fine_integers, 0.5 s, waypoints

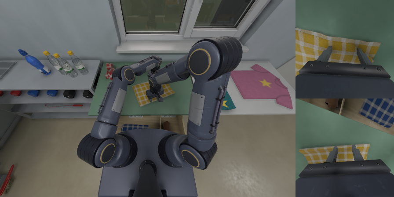R 396 -48 842, 0 -1 -100, -40 91 -1, 44. L 621 -58 781, 0 0 -100, 49 -87 0, 79. Base. Head 0 60. Camera 40 0 1482, 49 0 -87, 0 -100 0
39648,-4768,84174,6488,-30726,91,4415,62109,-5751,78060,30341,8007,48,7869,0,0,0,3,10504

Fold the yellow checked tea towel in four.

39638,-4765,84179,6490,-30729,96,4415,61511,-4407,81487,30670,6645,44,6241,-21,-3,-1,3,10501
